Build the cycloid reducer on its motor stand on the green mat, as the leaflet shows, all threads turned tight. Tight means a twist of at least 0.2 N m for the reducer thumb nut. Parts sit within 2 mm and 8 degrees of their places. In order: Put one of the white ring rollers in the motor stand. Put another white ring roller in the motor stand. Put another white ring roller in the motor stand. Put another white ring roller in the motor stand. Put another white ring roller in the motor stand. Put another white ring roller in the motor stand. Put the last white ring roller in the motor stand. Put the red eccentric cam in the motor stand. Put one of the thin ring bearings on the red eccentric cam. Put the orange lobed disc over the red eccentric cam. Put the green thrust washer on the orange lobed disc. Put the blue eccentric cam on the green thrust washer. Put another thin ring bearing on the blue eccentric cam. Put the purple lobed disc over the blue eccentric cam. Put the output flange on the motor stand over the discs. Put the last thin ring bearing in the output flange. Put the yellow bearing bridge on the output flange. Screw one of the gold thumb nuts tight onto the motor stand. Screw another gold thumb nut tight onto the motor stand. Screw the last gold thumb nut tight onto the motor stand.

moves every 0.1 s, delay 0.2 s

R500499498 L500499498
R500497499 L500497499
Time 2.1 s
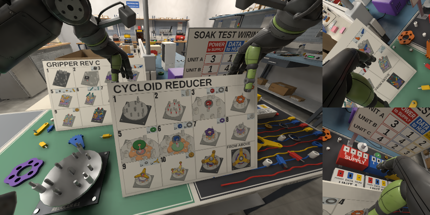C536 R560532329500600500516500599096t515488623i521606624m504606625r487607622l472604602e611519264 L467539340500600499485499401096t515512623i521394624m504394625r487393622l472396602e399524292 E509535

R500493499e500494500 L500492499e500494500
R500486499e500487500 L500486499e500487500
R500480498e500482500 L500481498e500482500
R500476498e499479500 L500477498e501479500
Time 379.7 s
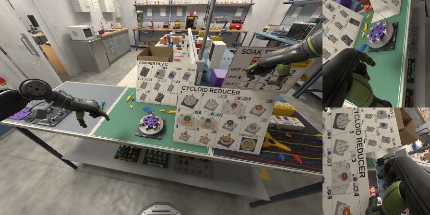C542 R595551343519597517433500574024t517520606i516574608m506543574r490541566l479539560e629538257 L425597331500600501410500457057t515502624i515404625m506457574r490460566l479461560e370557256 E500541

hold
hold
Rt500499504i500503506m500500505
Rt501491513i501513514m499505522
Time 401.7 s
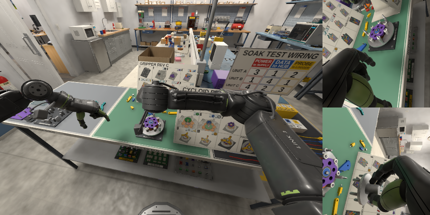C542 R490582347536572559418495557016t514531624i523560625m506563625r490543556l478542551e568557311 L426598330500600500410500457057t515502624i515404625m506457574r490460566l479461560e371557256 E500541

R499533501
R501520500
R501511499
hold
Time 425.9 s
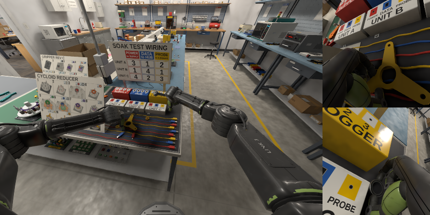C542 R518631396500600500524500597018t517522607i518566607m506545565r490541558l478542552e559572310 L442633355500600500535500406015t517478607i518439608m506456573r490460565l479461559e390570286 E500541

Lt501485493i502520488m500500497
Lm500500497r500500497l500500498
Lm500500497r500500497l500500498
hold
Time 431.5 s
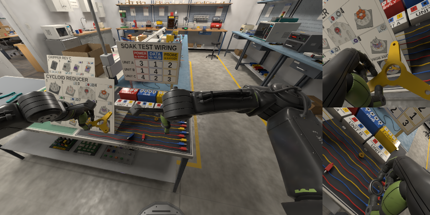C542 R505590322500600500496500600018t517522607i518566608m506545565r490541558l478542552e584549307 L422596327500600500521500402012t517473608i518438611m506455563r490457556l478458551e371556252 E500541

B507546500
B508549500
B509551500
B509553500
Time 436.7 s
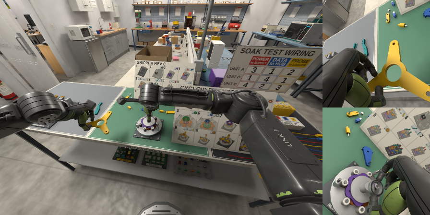C542 R485603348500600499491501600018t517522607i518566608m506545565r490542557l478542552e565556311 L422596327500600500521500402012t517474609i518439610m506455563r490457556l478458551e370556252 E500541

Lt500484490i505521485
hold
hold
R502501499
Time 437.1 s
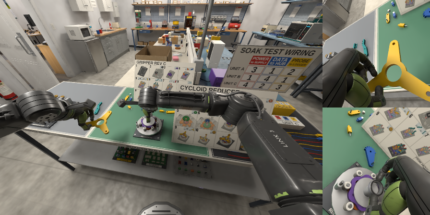C542 R484606349500600500491500600018t517522607i518566608m506545565r490542557l478542552e563558312 L422596327500600500521500402012t517474610i518439610m506455563r490457556l478458551e370555252 E500541

R502503499
R502503499
R502502499
R502501500
R502501500
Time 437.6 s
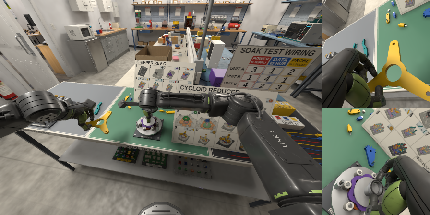C542 R484607349499600500491500600018t517522607i518566608m506545565r490542557l478542552e563559312 L422596327500600500521500402012t517474610i518439610m506455563r490457556l478458551e370556252 E500541

R501501500
R501501499
R501501499
R501501499
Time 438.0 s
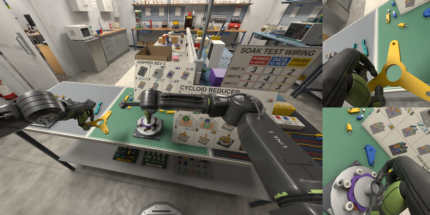C542 R484608350499600500491500600018t517522607i518566608m506545565r490542557l478542552e564559312 L422596327500600500521500402012t517474610i518439610m506455563r490457556l478458551e370556252 E500541

R501501499
hold
R501500498
hold
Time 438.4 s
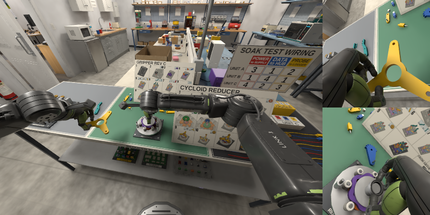C542 R484609350499600500491500600018t517522607i518566608m506545565r490542557l478542552e564560312 L422596327500600500521500402012t517474610i518439610m506455563r490457556l478458551e370556252 E500541

R501499499
hold
hold
R501500499
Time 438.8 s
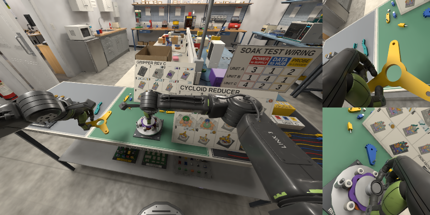C542 R484610350499600500491500600018t517522607i518566608m506545565r490542557l478542552e564560312 L422596327500600500521500402012t517474610i518439610m506455563r490457556l478458551e370556252 E500541

R500502499
R500503499
R501503499
R501504499
R501503499
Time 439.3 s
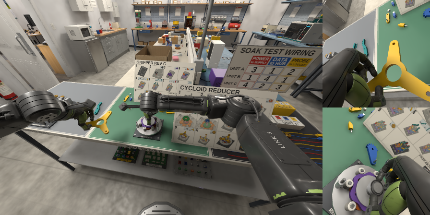C542 R484611350499600500491500600018t517522607i518566608m506545565r490542557l478542552e563561312 L422596327500600500521500402012t517474610i518439610m506455563r490457556l478458551e370556252 E500541

R501501499
hold
hold
hold
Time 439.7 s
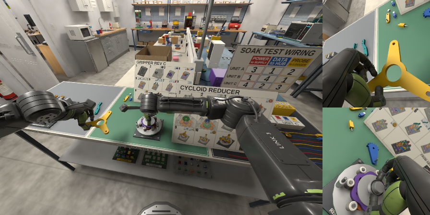C542 R484612350499600500491500600018t517522607i518566608m506545565r490542557l478542552e563562311 L422596327500600500521500402012t517474610i518439610m506455563r490457556l478458551e370556252 E500541

R501500499
R501502499
R501503499
R501502499 Lt499484489i504521486
hold
R501501498
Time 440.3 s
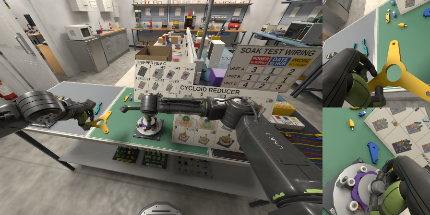C542 R484613350499600500491500600018t517522607i518566608m506545565r490542557l478542552e563562311 L422596327500600500521500402012t517474610i518439610m506455563r490457556l478458551e370556252 E500541

hold
hold
R501500499t500501500i500496498
R501499499i500499499
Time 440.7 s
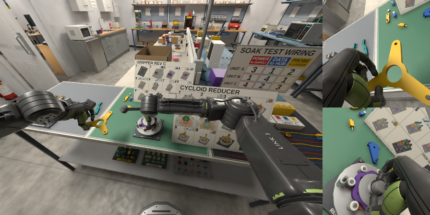C542 R484614350499600500491500600018t517522607i518566608m506545564r490542557l478542552e563563311 L422596327500600500521500402012t516474609i519439610m506455563r490457556l478458551e370556252 E500541

Rt500499500i500501500
R501497499t499496500i500503500
R501488499t499494500i500505500
R502478498t498494500i499509500m500499504r500499504l500499502
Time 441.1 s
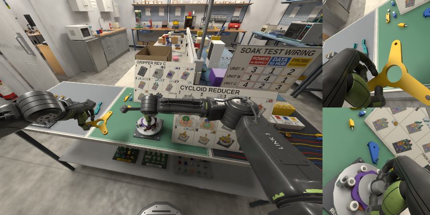C542 R484614350499600500491500600019t517522607i518567608m506545564r490542557l478542552e563563311 L422596327500600500521500402012t516474609i519439610m506455563r490457556l478458551e370556252 E500541

R506470495t500499499i499507500m500500506l501498505e505483500
R512467490t501502499i499504500m500500506r500499503l500499504e511480500
R523471482i499500500m500500506r500498504l500500503e521482497
R532480473500501499500l500500502 L503499499
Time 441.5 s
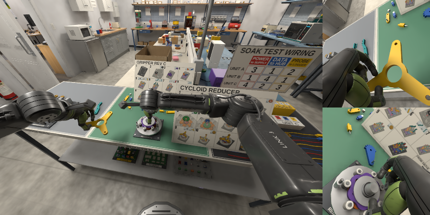C542 R485607349499600500491500600028t515516607i517575608m506544568r490541560l478540554e565559311 L422597327500600500521500402012t516474609i519439610m506455563r490457556l478458551e370556252 E500541

R536482470500502500500r500499503 L511497502500499500500
R537484469499502500500r500500502 L520499506
R538487472l500500501 L528500509500498500500
R540487474500501500500r500501502 L533500511501497500500
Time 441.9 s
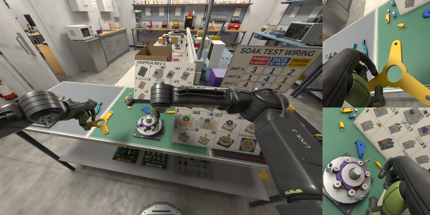C542 R497596339499600501492499600026t517519606i516575608m506544574r490539564l478540558e577553309 L424596328501600500522500402012t516474609i519439610m506455563r490457556l478458551e371556255 E500541

R542488478500502500500 L536499511501497500500t501484489i503521487
R544490481m500500501e540493478 L537499510
R543491483l501499501 L536499510500498500500
R541491485499501499500 L535500511501497500500e527498535
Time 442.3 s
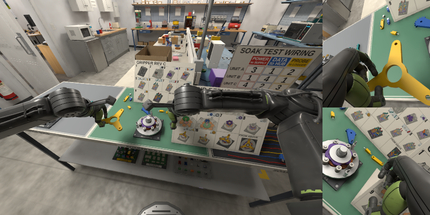C542 R514591328499600501494499600026t517519606i516575608m506544574r490540566l478540559e593551303 L437597333501600501525501403012t516474609i519439610m506455563r490457556l478458551e377556270 E500541

R533493489 L536500511501497500500e528496534
R524495492 L536499511500498500500
R513497495 L535500511500498500500
L534502511501497500500
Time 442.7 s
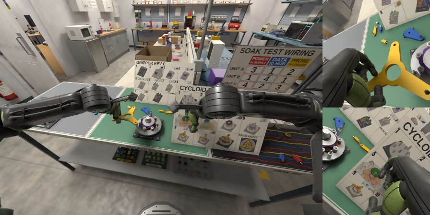C542 R531588322500600500496500600026t517519606i516575608m506544575r490540566l479539560e608550292 L452597338500600501529501404011t516473608i518438611m506455563r490457556l478458551e388555286 E500541

L532506510
L529510509500498500500
L520512506i505522485
L512512504
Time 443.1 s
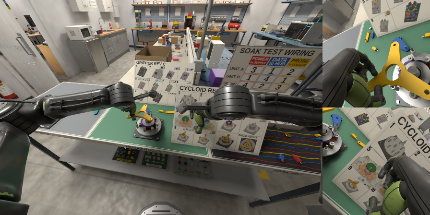C542 R534587321500600500496500600026t517519606i516575608m506544575r490540566l479539560e611550289 L467599343500600502532502405011t516473608i518438611m506455563r490457556l478458551e402556298 E500541

L505508501
hold
hold
hold
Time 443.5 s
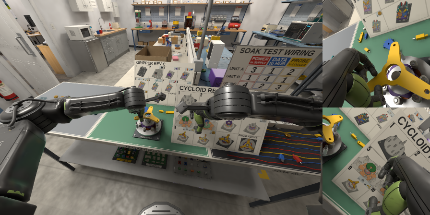C542 R534587321500600500496500600026t517519606i516575608m506544575r490540566l479539560e611550289 L474604346500600501534501406011t516473608i517438611m506455563r490457556l478458551e408559302 E500541

hold
hold
R499499499 L499499499
R498499499 L498499499t500486491i505522484
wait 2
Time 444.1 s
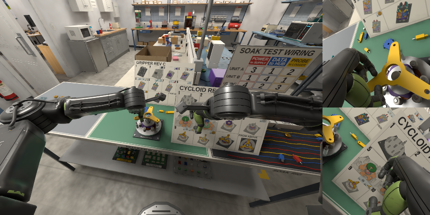C542 R534587321500600500496500600026t517519606i516575608m506544575r490540566l479539560e611550289 L473604346500600502534501406011t516473608i517438611m506455563r490457556l478458551e408559302 E500541

hold
L500502497503500500500
L500505496505499501500
L499508497504499501500e500502500
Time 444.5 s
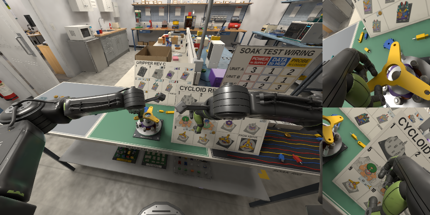C542 R533587321500600500496500600026t517519606i516575608m506544575r490540566l479539560e611550289 L473604346500600502534502406011t516473608i518438611m506455563r490457556l478458551e408559302 E500541

L500509498502499500500
L500505498
L500501498
hold
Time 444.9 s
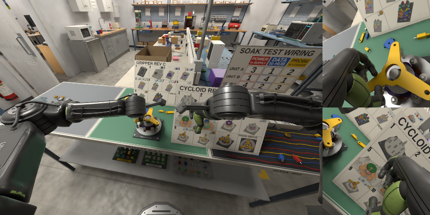C542 R533587321500600500496500600026t517519606i516575608m506544575r490540566l479539560e611550289 L473608345499600507535507407011t516473608i518438611m506455563r490457556l478458551e408560302 E500541

hold
L499499500501500501500
L499500501
L499500500501500501500
hold
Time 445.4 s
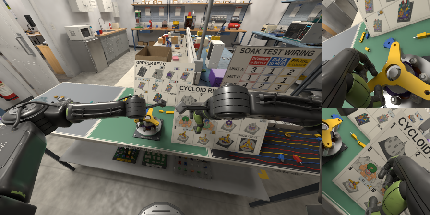C542 R533587321500600500496500600026t517519606i516575608m506544575r490540566l479539560e611550289 L473609345498600508535508407011t516473608i518438611m506455563r490457556l478458551e408561302 E500541

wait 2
L500500499
L500501499
L500501499
L500501499
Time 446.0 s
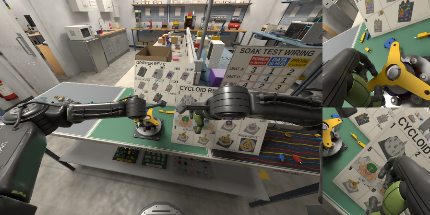C542 R533587321500600500496500600026t517519606i516575608m506544575r490540566l479539560e611550289 L473609345497600508535508407011t516473608i518438611m506455563r490457556l478458551e408561302 E500541

L500501499
L500501499
L500502499
L500502499
